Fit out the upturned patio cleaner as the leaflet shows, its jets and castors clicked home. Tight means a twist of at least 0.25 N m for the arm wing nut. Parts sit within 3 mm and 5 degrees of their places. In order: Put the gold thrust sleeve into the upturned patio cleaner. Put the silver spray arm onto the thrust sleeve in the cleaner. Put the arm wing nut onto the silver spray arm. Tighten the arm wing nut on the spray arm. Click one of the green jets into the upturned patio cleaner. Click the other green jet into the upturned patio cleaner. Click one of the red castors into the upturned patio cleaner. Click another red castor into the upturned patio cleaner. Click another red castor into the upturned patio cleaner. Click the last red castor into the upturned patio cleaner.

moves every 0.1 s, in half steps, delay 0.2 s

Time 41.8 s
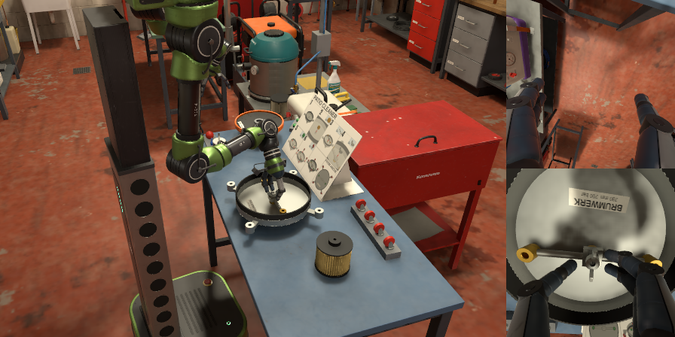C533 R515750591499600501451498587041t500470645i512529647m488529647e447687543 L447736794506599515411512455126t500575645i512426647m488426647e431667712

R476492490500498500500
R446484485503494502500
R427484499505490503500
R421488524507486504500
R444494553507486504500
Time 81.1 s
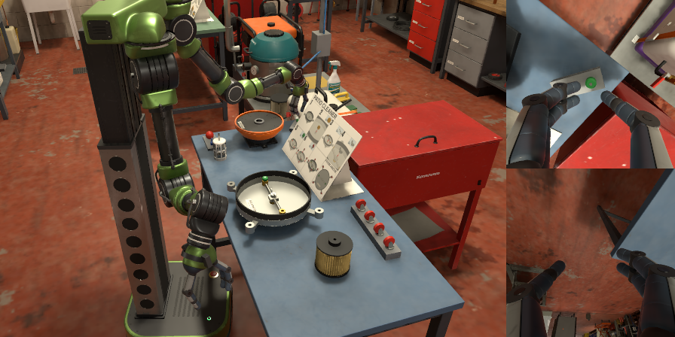C533 R469732455522596480574497567075t500454645i512545647m488546646e435714548 L553754768497600496568504573029t500524645i512477647m488477647e470699709

L498550498
L498546498
L498536500
L498522500
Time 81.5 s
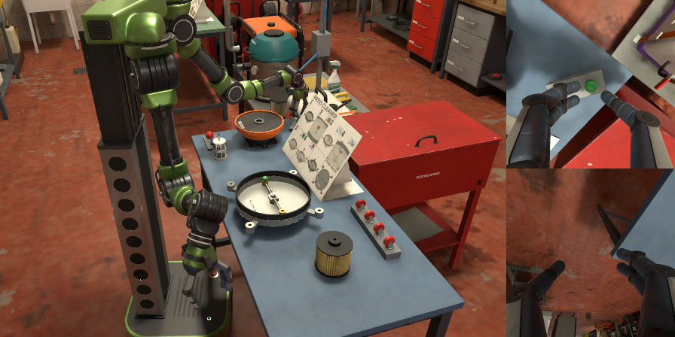C533 R469732455522596480574497567075t500454645i512545647m488546646e435714548 L553760767497600496568505573029t500524645i512477647m488477647e470699709

hold
hold
hold
hold
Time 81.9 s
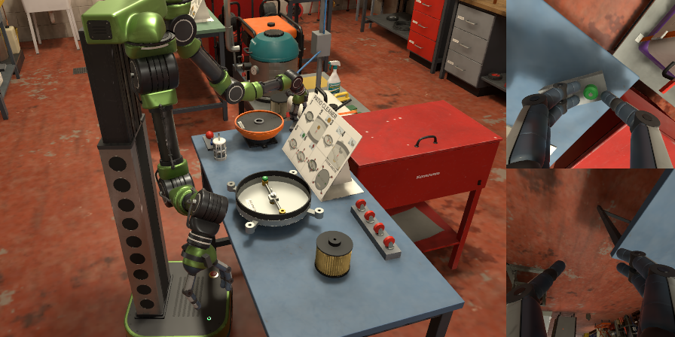C533 R469732455522596480574497567075t500454645i512545647m488546646e435714548 L553765767497600496568505573029t500524645i512477647m488477647e471699709

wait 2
Lt500496500i500505500m500505500
L498500502500500502500
Lt500496500i500505500m500505500
Lt500496500i500505500m500505500
L498502500t500496500i500505500m500505500
Lt500496500i500505500m500505500
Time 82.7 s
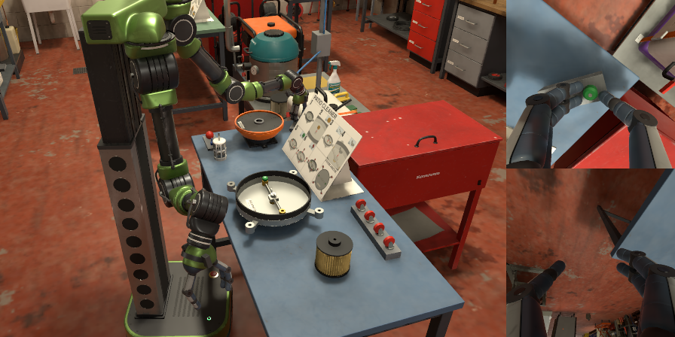C533 R469732455522596480574497567075t500454645i512545647m488546646e435714548 L553765768497600496568505573022t500520645i512482647m488481647e471699709

Lt500498500i500503500m500505500
Lt500501500i500500499m500505500
Lt500497499i500504499m500502499
Lt500491497i500508497m500506497
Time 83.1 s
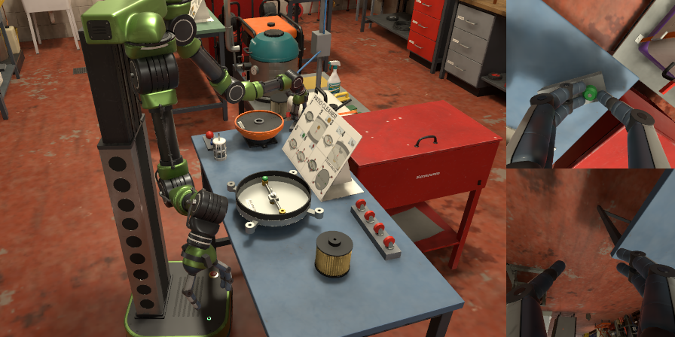C533 R469732455522596480574497567075t500454645i512545647m488546646e435714548 L553765768496600497568505573015t500517645i512485647m488486647e471699709

Lt500485494i500512495m500509495
Lt500485494m500510496
Li500512495
Li500512496
L496488500
L498468500
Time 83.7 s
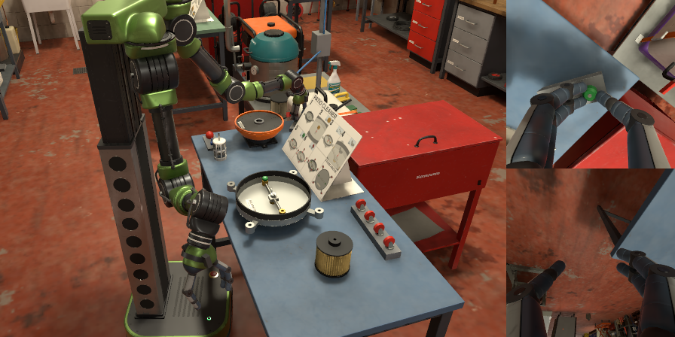C533 R469732455522596480574497567075t500454645i512545647m488546646e435714548 L553765768496600497568505573012t500516644i512486646m488488646e471699709

L495442492
L488418477
L476408448
L461408414
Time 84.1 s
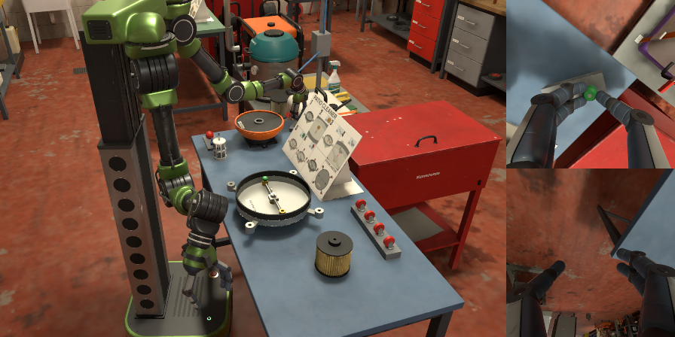C533 R469732455522596480574497567075t500454645i512545647m488546646e435714548 L553762767496600496568505573012t500516644i512486647m488487646e471699709

L452416385
L445428365498502500500
L444442353
L445454347498504502500
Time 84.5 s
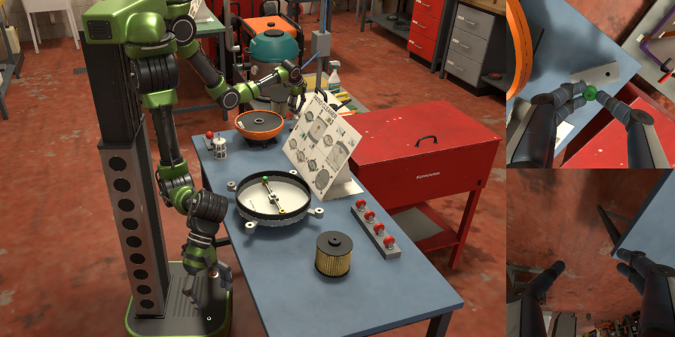C533 R469732455522596480574497567075t500454645i512545647m488546646e435714548 L548747757497600497568504573012t500516644i512486647m488487646e464705702

L447462343500506502500
L450468341498508502500
L452474339498508502500
L454478339498508502500
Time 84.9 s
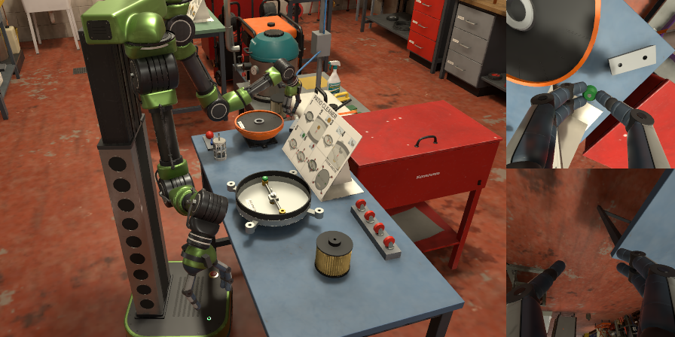C533 R469732455522596480574497567075t500454645i512545647m488546646e435714548 L540739733497600497570504572012t500516644i512486647m488487646e454711690

L458482336498510500500
L460484336498510500500
L462488334498512500500
L464490334498512502500
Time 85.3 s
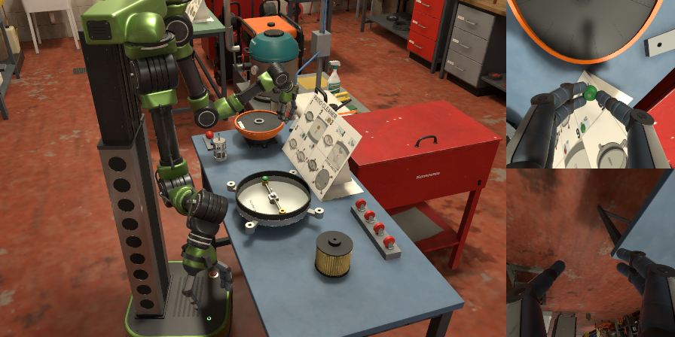C533 R469732455522596480574497567075t500454645i512545647m488546646e435714548 L533735707497600497573504568012t500516644i512486647m488487646e445715682

L466492334498514502500
L470494335498516502500
L472496333498518500500
L474498333498518500500
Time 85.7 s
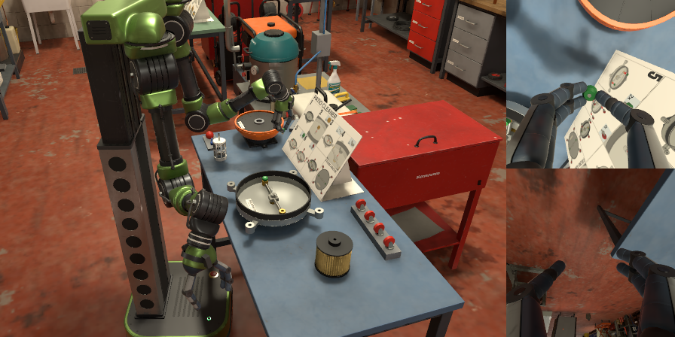C533 R469732455522596480574497567075t500454645i512545647m488546646e435714548 L527733681497600497577504564012t500516644i512486647m488487646e439716677

L476500331498518500500
L478500332498520502500
L481502330498522502500
L483502330498522500500
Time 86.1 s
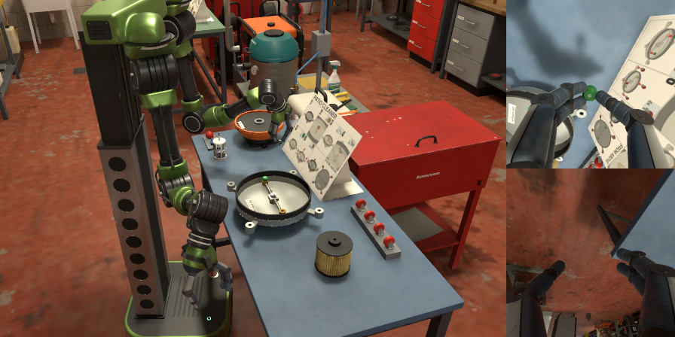C533 R469732455522596480574497567075t500454645i512545647m488546646e435714548 L523733655497600498583504556012t500516644i512486647m488487646e439716673

L487504330498524500500
L489506330498524500500
L493506331498526500500
L495508331498526500500
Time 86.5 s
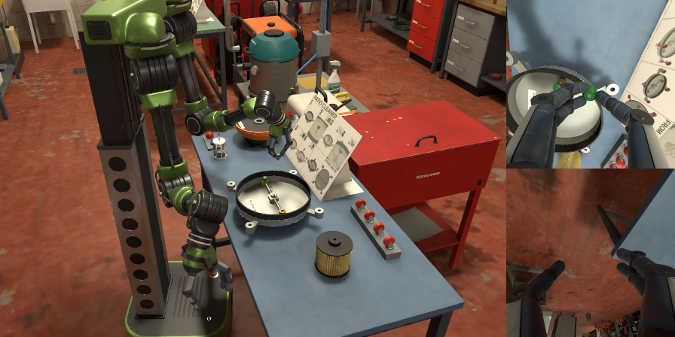C533 R469732455522596480574497567075t500454645i512545647m488546646e435714548 L521733628496600498589504546012t500515644i512486647m488487646e443714666

L496508335498526500500
L500510341498526500500
L501510354498526500500
L503510368498524500500
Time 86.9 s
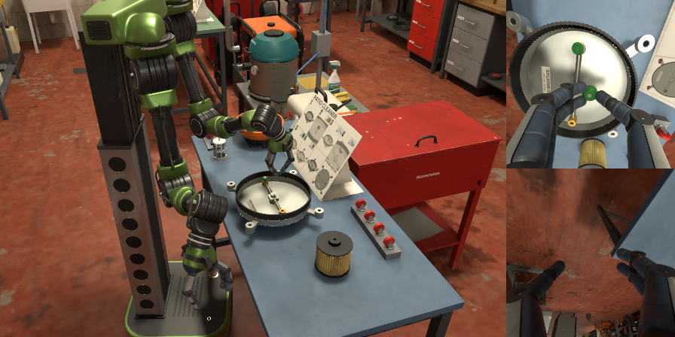C533 R469732455522596480574497567075t500454645i512545647m488546646e435714548 L520734601496600499594504533012t500515644i512486647m488487646e450710654

L504510386498522500500
L506510404498518500500
L507512424498514500500
L505512444498512500500
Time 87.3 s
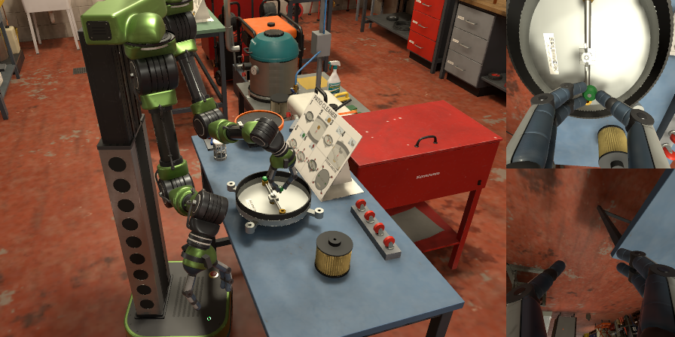C533 R469732455522596480574497567075t500454645i512545647m488546646e435714548 L521736579495600500598505520012t500515644i512486647m488487646e455704641

L501510464
hold
L499502494
hold
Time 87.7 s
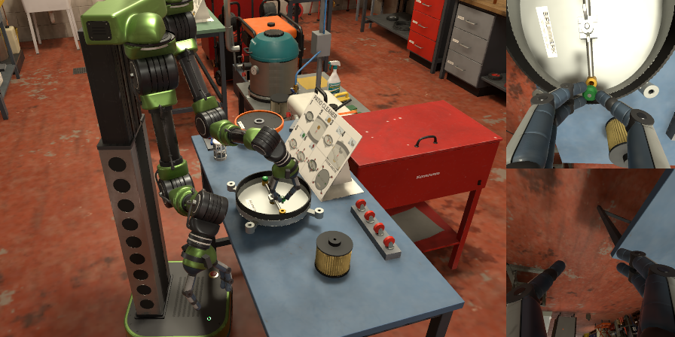C533 R469732455522596480574497567075t500454645i512545647m488546646e435714548 L522738568495600500599505513012t500515644i512486647m488487646e457700635

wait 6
L498498504
hold
hold
hold
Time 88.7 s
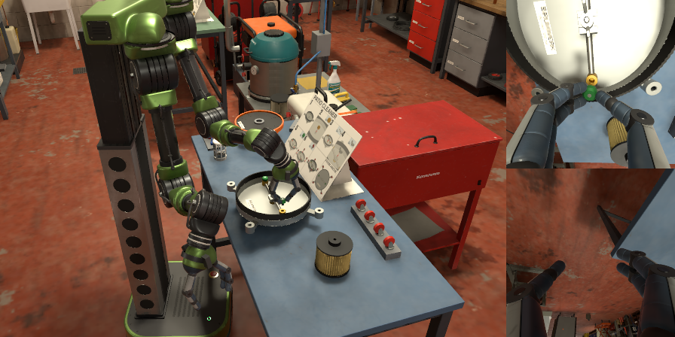C533 R469732455522596481574497567075t500454645i512545647m488546646e435714548 L522739567495600499599505512012t500515644i512486647m488487646e457699634

L500510504t500488496i500513495m500510496
L499522506500500502500
L499534506500500504500
L499538506
L497536506
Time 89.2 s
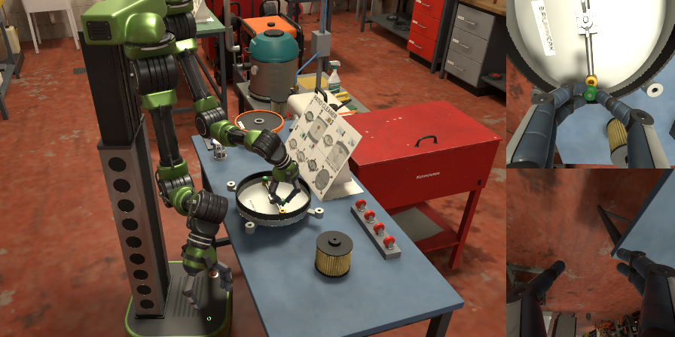C533 R469732455522596481574497567075t500454645i512545647m488546646e435714548 L522741568494600499599506512012t500516645i512486647m488487646e457700635

L498528504
L498518504
L498508502
hold
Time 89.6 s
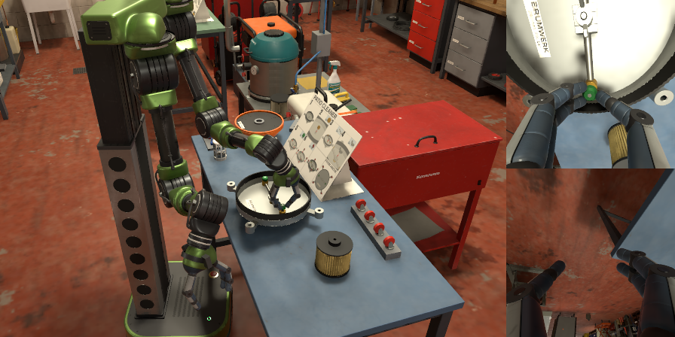C533 R469732455522596481574497567075t500454645i512545647m488546646e435714548 L522747568493600499599507512012t500516645i512486647m488487646e457700635

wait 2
L498500502t500486494i500514494m500511495
L498504502m500512495
L498508502
L498510502
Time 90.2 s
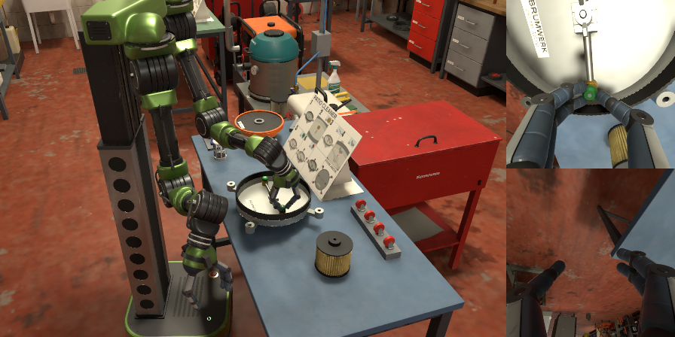C533 R469732455522596481574497567075t500454645i512545647m488546646e435714548 L522747568493600499599507512012t500516645i512486647m488487646e457700636

L498510502
L498510502
L498510502
L498514502
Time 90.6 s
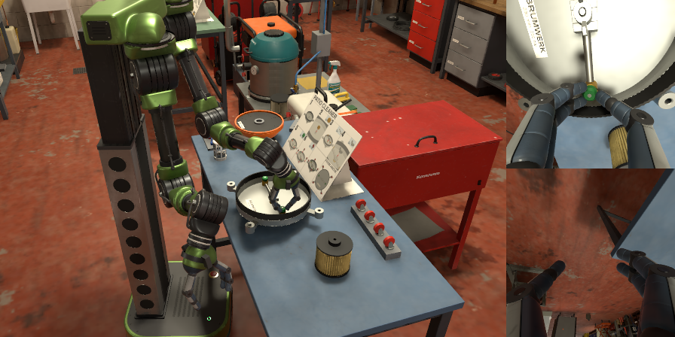C533 R469732455522596481574497567075t500454645i512545647m488546646e435714548 L522749568493600499599507512011t500515645i512486646m488488646e457700636

L498516502
L498520504
L498522504
L498526504
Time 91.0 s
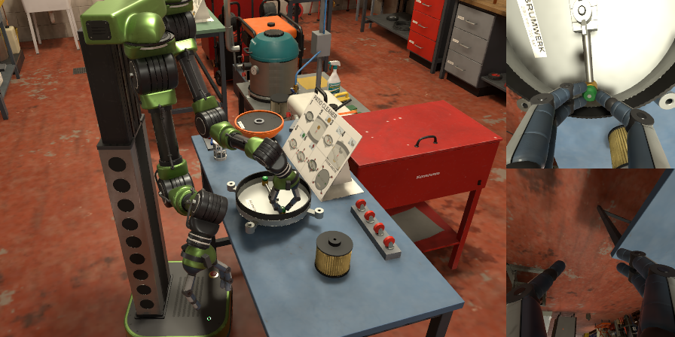C533 R469732455522596480574497567075t500454645i512545647m488546646e435714548 L522749568494600499599507512011t500515644i512486646m488488646e457700635

L500500502500500500500t500486494
L498498502
hold
hold
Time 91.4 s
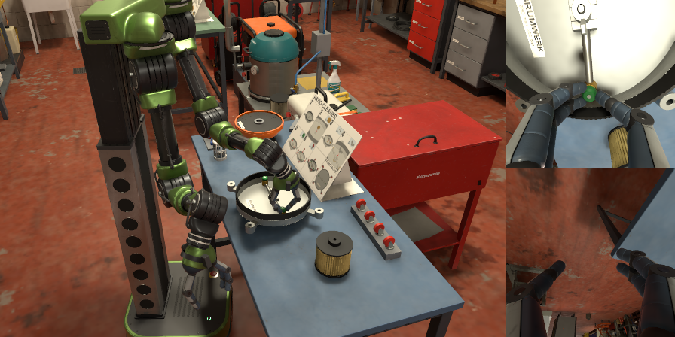C533 R469732455522596480574497567075t500454645i512545647m488546646e435714548 L522750568494600499599506512011t500515644i512486646m488488646e457700635

L498502502500500500500
hold
L498502502
L498500504
